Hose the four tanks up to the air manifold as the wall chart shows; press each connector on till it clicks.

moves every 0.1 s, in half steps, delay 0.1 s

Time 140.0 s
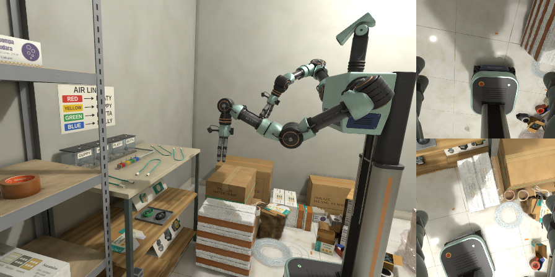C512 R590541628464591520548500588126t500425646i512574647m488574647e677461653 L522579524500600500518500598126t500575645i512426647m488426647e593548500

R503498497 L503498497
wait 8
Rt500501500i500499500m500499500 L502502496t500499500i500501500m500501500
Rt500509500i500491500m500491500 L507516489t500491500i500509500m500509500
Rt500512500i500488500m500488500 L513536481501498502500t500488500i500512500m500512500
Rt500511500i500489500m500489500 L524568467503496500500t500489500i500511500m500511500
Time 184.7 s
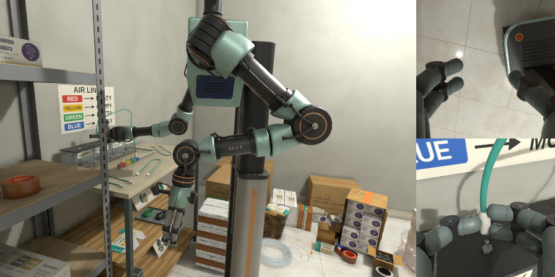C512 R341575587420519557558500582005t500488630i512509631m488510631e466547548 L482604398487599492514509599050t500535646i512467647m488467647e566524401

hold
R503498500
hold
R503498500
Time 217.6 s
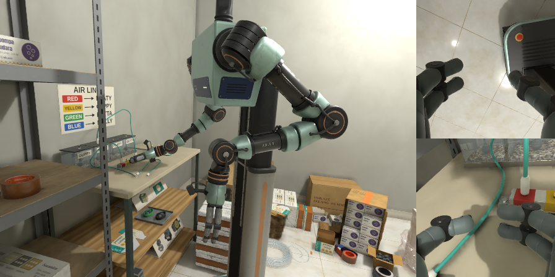C512 R398604558409538482489518598022t500480629i512519630m488519631e510531585 L506604404489599490493510599050t500535646i512467647m488467647e587524424

R494490474497482481500
R498492488
hold
hold
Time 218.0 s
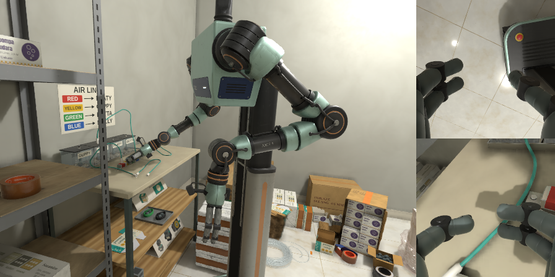C512 R396602552420551467477524594022t500480629i512519630m488519631e504526591 L506604404489599490494509599050t500535646i512467647m488467647e587524424

hold
R500498497502492490500
R505500496506484476500
R506500495509482461500
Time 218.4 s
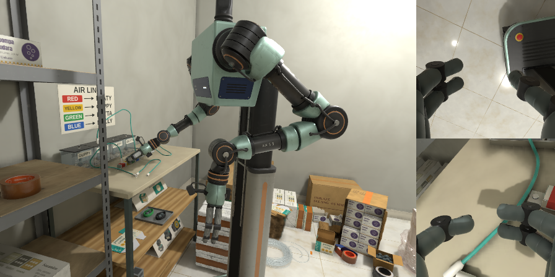C512 R396602551425555464474525593022t500480629i512519630m488519631e503525593 L506604404489599490493509599050t500535646i512467647m488467647e587524424

R506502495512486446500
R509502495511496439500
R512500493508508438500
R514500491508522441500
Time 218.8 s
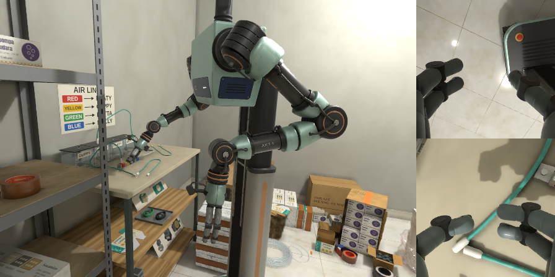C512 R399604551455582465479528594022t500480629i512519630m488519631e491518599 L506604404489599490494510599050t500535646i512467647m488467647e587524424

R514500491509532443500
R515502493511538444500
R515504493513542447500
R518506490519542451500
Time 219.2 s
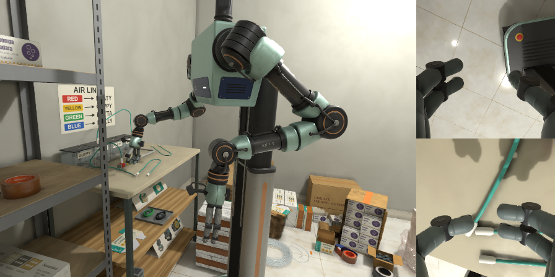C512 R403604550487597478515524596022t500480629i512519630m488519631e484528591 L506604404489599490494509599050t500535646i512467647m488467647e587524424

R519508489520538455500
R519508489517526467500
R518506490513510481500
R513504494508504491500
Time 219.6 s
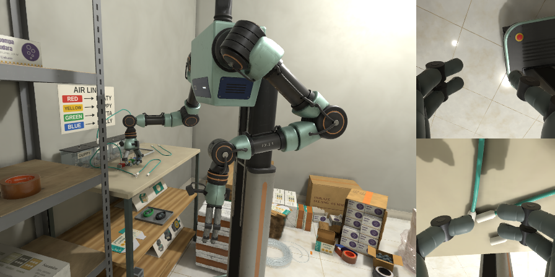C512 R407606548511599491542503591022t500480629i512519630m488519631e476540576 L506604404489599490494509599050t500535646i512467647m488467647e587524424

hold
hold
hold
R491512495500512500500
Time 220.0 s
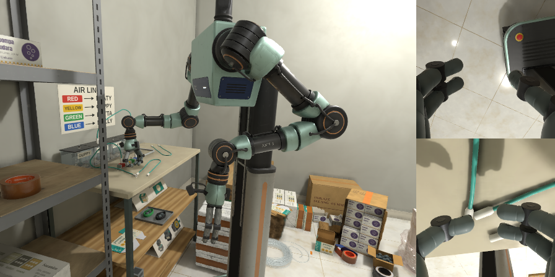C512 R408607547514599493543500590022t500480629i512519630m488519631e476542573 L506604404489599490493509599050t500535646i512467647m488467647e587524424

R479528491500524500500
R478534490500526500500
R482534491501524502500
R489530496501514502500
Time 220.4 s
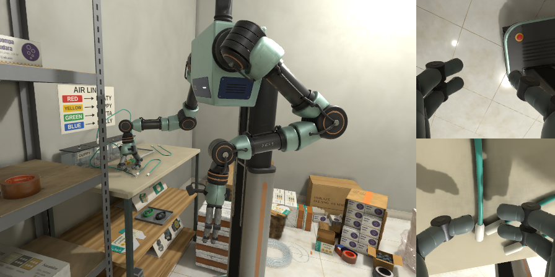C512 R404613546513599491557500582022t500480629i512519630m488519631e474544569 L506604404489599490493509599050t500535646i512467647m488467647e587524424

R496524495
R494512490
R489504481
R487502475
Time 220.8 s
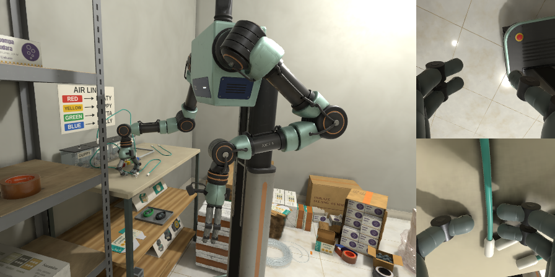C512 R402617544512599491560500580022t500480629i512519630m488519631e472546565 L506604404489599490494509599050t500535646i512467647m488467647e587524424

R483500470i500500501
R483500470
R484498472i500501502
R492482481
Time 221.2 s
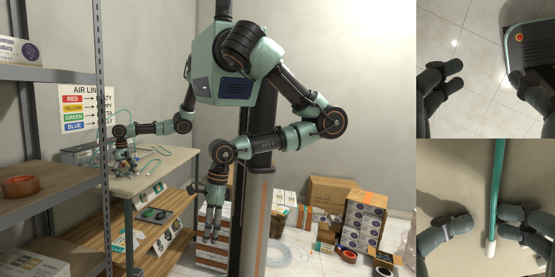C512 R398617538512599491560500580022t500480629i512519630m488519631e469547558 L506604403489599490494509599050t500535646i512467647m488467647e587524424

R500468487500504500500
R517462489500516500500
R531460484500526500500i500499499
R534466485500526500500
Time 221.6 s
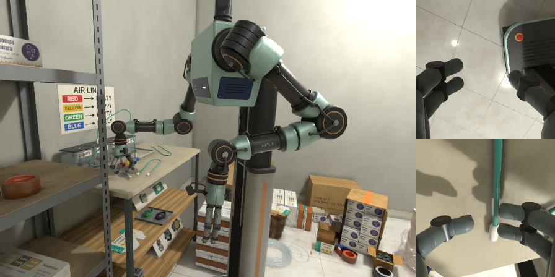C512 R400611534511599490566500575023t500480629i512520631m488519631e469548558 L506604404489599490493509599050t500535646i512467647m488467647e587524424

R530474486499524498500
R518486490499514498500
hold
hold
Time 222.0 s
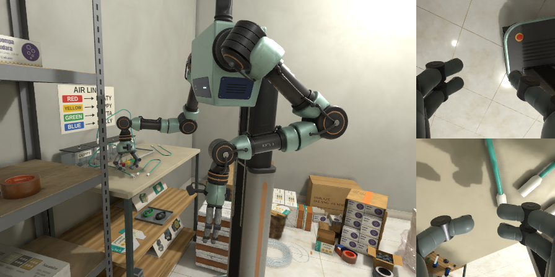C512 R405606532510599488576500565023t500480629i512519631m488519631e475548561 L506604404489599490493509599050t500535646i512467647m488467647e587524424

hold
hold
hold
hold
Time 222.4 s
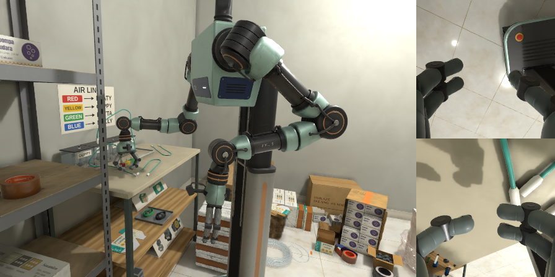C512 R404607532510599488576500565023t500480629i512519631m488519631e475548561 L506604404489599490493509599050t500535646i512467647m488467647e587524424

hold
R497506518500492500500
R494514539500482500500
R493518550500476500500
